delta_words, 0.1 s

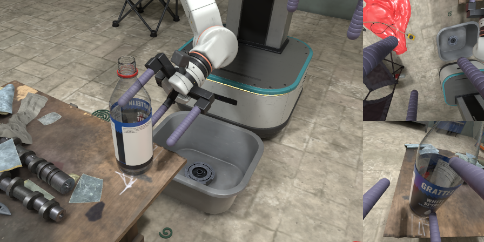R -59 413 497, -58 34 -74, -58 -81 7, 116. L 242 186 505, 0 100 0, -88 0 48, 116. Camera 890, 2 63 78, 100 -3 0

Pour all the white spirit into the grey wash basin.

R left 17 down 9 near 22 tipaway 0 L right 0 tipaway 0
